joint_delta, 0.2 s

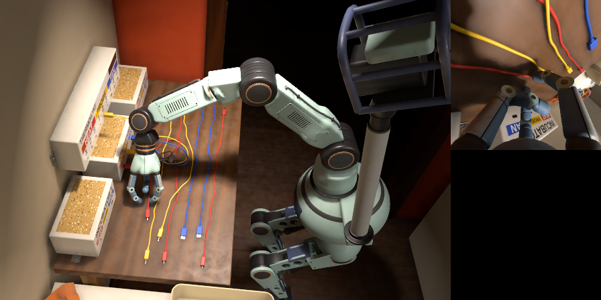R joints -4 32 79 34 63 -110, 548 168 17, -5 51 -86, -10 86 51, 31, tips 0 28 103, 18 11 146, -18 10 146. Torso joints 148. Base. Camera 345 938 1129, -2 -67 -74, -100 -5 7

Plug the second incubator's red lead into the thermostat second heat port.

R495501510503487498501t500500499i500500500m500499500
